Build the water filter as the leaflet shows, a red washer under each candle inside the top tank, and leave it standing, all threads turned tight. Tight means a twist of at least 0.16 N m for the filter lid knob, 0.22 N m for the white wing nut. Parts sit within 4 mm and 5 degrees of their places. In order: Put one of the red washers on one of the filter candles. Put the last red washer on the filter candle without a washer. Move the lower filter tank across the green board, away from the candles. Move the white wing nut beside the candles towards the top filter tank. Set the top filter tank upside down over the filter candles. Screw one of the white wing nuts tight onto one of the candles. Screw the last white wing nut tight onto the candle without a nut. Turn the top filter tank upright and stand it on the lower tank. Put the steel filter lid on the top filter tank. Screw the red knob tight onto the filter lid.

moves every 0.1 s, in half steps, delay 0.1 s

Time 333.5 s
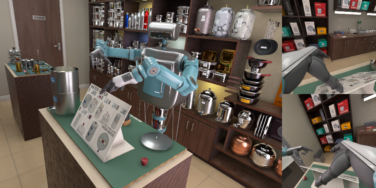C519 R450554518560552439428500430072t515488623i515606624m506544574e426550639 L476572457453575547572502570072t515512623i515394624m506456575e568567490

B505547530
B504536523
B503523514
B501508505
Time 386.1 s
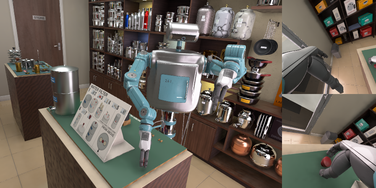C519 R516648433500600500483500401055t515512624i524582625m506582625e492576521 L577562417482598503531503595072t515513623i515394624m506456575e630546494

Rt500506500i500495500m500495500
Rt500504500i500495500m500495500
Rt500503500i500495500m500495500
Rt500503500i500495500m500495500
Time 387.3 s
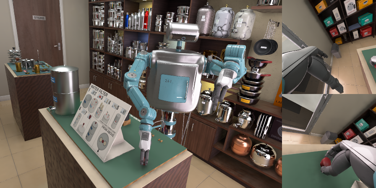C519 R516648433500600500483500401029t515521624i524566625m506566625e492576521 L577562417482598503531503595072t515513623i515394624m506456575e630546494

Rt501516497i499494499m500494498
Rt501515497i499492498m500492498
Ri499491498m500491497
hold
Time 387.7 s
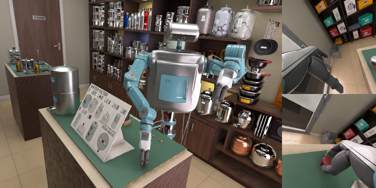C519 R516648433500600500483500401027t516524624i524566625m506567625e492576521 L577562417482598503531503595072t515513623i515394624m506456575e630546494

hold
R500494500
R500486500
R500478500
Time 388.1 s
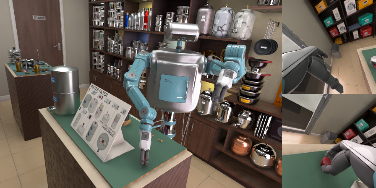C519 R516647433500600500483500401027t515524624i524566626m507566625e492576521 L577562417482598503531503595072t515513623i515394624m506456575e630546494

R500476500
R500478500 L502498505
R501484498 L502498513
R501492498 L506498523
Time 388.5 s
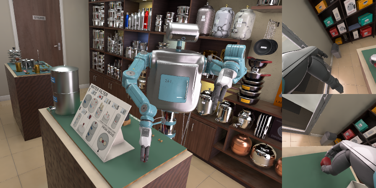C519 R516643433500600500483500401027t515524624i524565626m507566625e490573521 L577562418482598503531503595072t515513623i515394624m506456575e630547494

L507498529
L508498520
L502500508
hold
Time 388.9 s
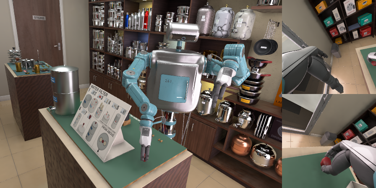C519 R516642433500600500483500401027t515524624i524565626m507566625e490573521 L578562423482598502531504595072t515513623i515394624m506456575e636549494

hold
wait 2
R500496500 L500498500
R500488500e499492502 L500490500e503484504
R499478502e503480504 L500478500e504468505
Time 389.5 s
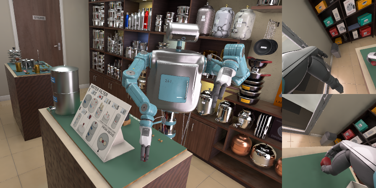C519 R516642433500600500483500401027t515524624i524565626m507566625e490573521 L578562423482598503531503595072t515513623i515394624m506456575e636549494

R499468502e509466505 L501466503e503454506
R502460501e512458504 L501458503e502448508
R502452501e507454504 L500452500e498442508
R500450500e504452505 L500452500e495444509
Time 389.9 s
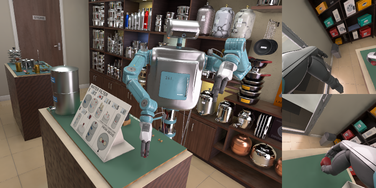C519 R516635433500600500483500401027t515524624i524565626m507566625e491566521 L578555423482598502531503595072t515513623i515394624m506456575e636540495

R498456499e507456504 L498456499e496448507
R500464500e510462503 L500462500e499456506
R502466501e509464505 L500466500e499460506
R500462500e509462505 L500464500e497458505
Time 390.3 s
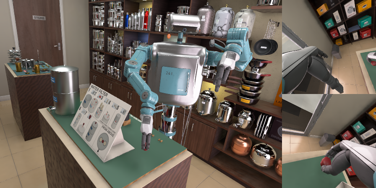C519 R516626433500600500483500401027t515524624i524565626m507566625e492557522 L578545423482598503531503595072t515513623i515394624m506456575e635529497

R500462500e509460505 L500462500e497456505
R500462500e510462503 L500462500e497458505
R500464500e510462503 L501464498e497458505
R500464500e510462503 L501464498e497458505
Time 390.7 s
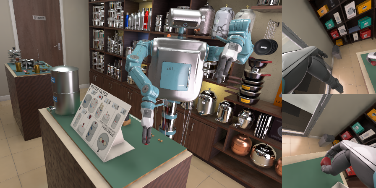C519 R516618433500600500483500401027t515524624i524565626m507566625e494549523 L578537423482598503531503595072t515513623i515394624m506456575e634520498

R500460500e507460504 L500460500e497454505
R500458500e507460504 L499460502e497456505
R500458500e508458502 L498458499e497454505
R500462500e510460503 L498460499e498456504
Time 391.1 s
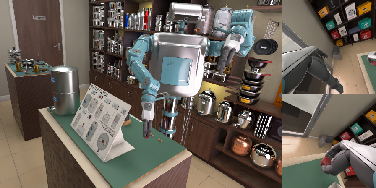C519 R516609433500600500483500401027t515524624i524565626m507566625e496540523 L578529423482598503531503595072t515513623i515394624m506456575e634510499

R500458500e508458502 L500458500e498452504
R500458500e508458502 L500458500e498454504
R500456500e506456501 L500456500e498452504
R500460500e506458501 L500458500e498454504
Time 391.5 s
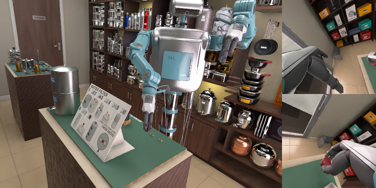C519 R516600433500600500483500401027t515524624i524565626m507566625e498531524 L578520423482598503531503595072t515513623i515394624m506456575e633500500

R500462500e506460501 L501462498e499458502
R500462500t502516496m499493497e506460501 L501462498e499456502
R500460500e506460501 L500460500e499454502
R500464500e509462500 L500462500e502458501
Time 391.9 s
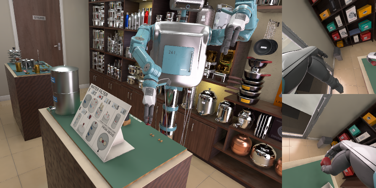C519 R516592433500600500483500401027t516524624i524566626m506566625e499523524 L578512423482598503531503595072t515513623i515394624m506456575e633491501

R500472500e513468500 L500472500e504464500
R500484500e511478501 L501486498e504476500
hold
L500500500
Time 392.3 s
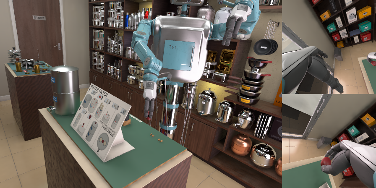C519 R516586433500600500483500401027t516524624i524566626m506566625e501516524 L578506423482598503531503595072t515513623i515394624m506456575e633483501

hold
hold
hold
B499499501
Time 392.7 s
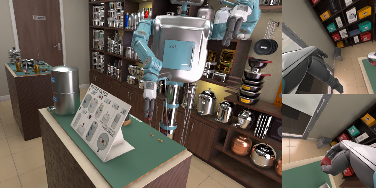C519 R516586433500600500483500401027t516524624i524566626m506566625e501516524 L578506423482598503531503595072t515513623i515394624m506456575e633483501

B492493510
B482482526
B472471540
B467465548
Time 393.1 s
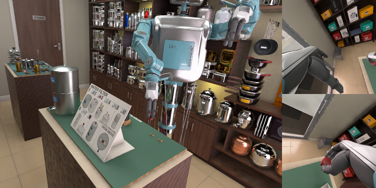C519 R520587434500600500487500401027t516524624i524566626m506566625e501516526 L582507426482598502528503596072t515513623i515394624m506456575e634483508

B466464549
B470469544
B479478532
L505504491 B490490515
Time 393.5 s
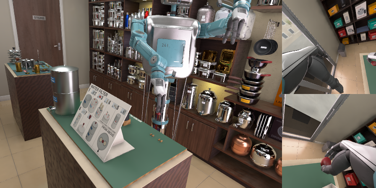C519 R529585447500600500501500400027t516524624i524566626m506566625e498516533 L592505448482598499514504599072t515513623i515394624m506456575e633483534

B493495510
B485490520
R502498501 B472480536
B462473547
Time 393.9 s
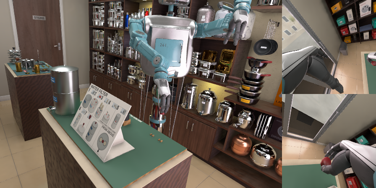C519 R535587449500600500507500400027t516524624i524566626m506566625e498516535 L597507453482598499508503600072t515513623i515394624m506456575e632483544

B458471551
B462473547
B471479536
B484489520
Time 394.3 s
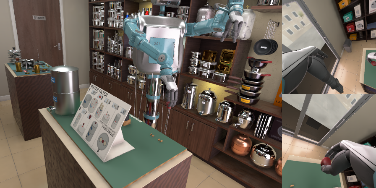C519 R545585467500600500521499402027t516524624i524566626m506566625e497516544 L606505480482598495494504600072t515513623i515394624m506456575e628483572

hold
hold
hold
hold
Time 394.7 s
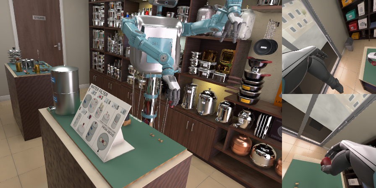C519 R547586469500600500525500403027t516524624i524566626m506566625e497516547 L608506485482598495490503599072t515513623i515394624m506456575e627483579

hold
Rt500515496m500494498
hold
hold
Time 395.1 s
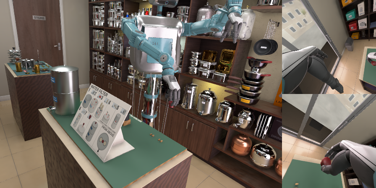C519 R547586469500600500525500403027t516524624i524566626m506566625e497516546 L608505485482598495490503599072t515513623i515394624m506456575e627483579

hold
hold
R483496511
R463492523500502500500
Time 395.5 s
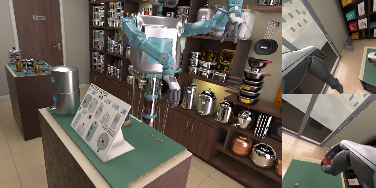C519 R548586469500600500525500403027t515524624i524566626m506566625e497516546 L608506485482598495490503599072t515513623i515394624m506456575e627483579

R437488537500506500500
R419486550500512500500
R405482558501516498500
R399480562503518499500
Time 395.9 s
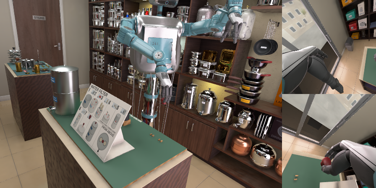C519 R536584476500600499520499402027t515524624i524566626m506566625e476510542 L608506484482598495490503599072t515512623i515394624m506456575e627483579

R397480561502520501500
R397480561502522501500t502515496i498491497
R397482561502522501500
R396480560502522501500
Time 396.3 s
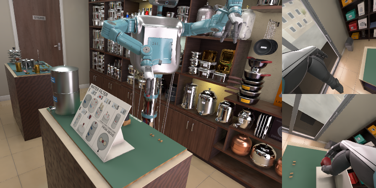C519 R514579489501600499506499400027t515524624i524565625m506566625e451505546 L608506485482598495490503599072t515513623i515394624m506456575e627483579

R397480558502524501500
R397482558502524501500
R397482558502522501500
R397482556502522501500
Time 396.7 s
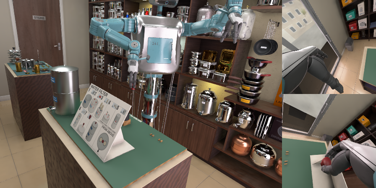C519 R493575502501600499489499401027t515524624i523565625m506566625e432502556 L608506485482598495490503599072t515513623i515394624m506456575e627483579

R397482556502522501500
R397482556502522501500
R398482555502522501500
R398482555502522501500
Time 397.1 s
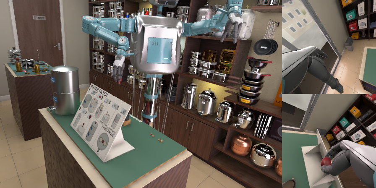C519 R471571514501600499473500404027t515524624i523565625m506566625e416500572 L608506485482598495490503599072t515513623i515394624m506456575e627483579

R398482555500520500500
R398482555500520500500
R398484555502522501500
R398484555502522501500
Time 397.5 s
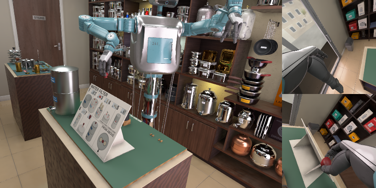C519 R449567526501600499459499409027t515524624i523565625m506566625e404498594 L608506485482598495490503599072t515513623i515394624m506456575e627483579

R398484552500522500500e487496613
R398482552500520500500e495500613
R397482554502520501500e503502606
R397484554502522501500
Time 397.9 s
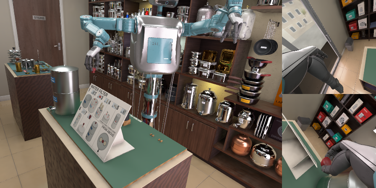C519 R428564537501600499445500416027t515524624i523565625m506566625e401497618 L608506485482598495490503599072t515512623i515394624m506456575e627483579

R398484552500522500500
R398484552499520502500
R396484551499520502500e520492569
R396486551502520501500e518494555
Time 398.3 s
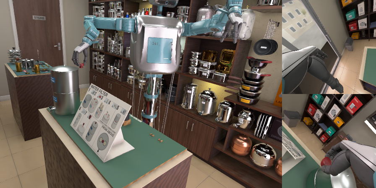C519 R406560549501600499433500426027t515524624i523565625m506566625e404495637 L608506485482598495490503599072t515513623i515394624m506456575e627483579

R394486550502518501500e518492548
R397488549500514500500e516486538
R411492543499510502500e513490527
R430496533e509494521
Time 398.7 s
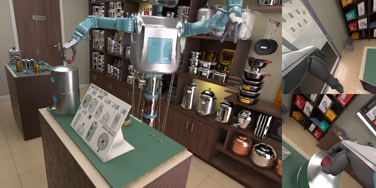C519 R384557560501600500424500435027t515524624i523565625m506566625e407493647 L608506485482598495490503599072t515512623i515394624m506456575e627483579

R458500519
hold
hold
hold
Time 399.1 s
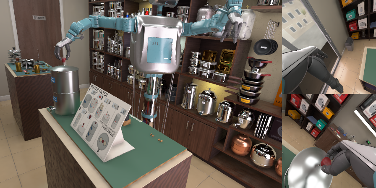C519 R374557564500600499423499437027t515524624i523565625m506566625e409492650 L608506485482598495490503599072t515513623i515394624m506456575e627483579

hold
R503510499
R505518498
R505520498
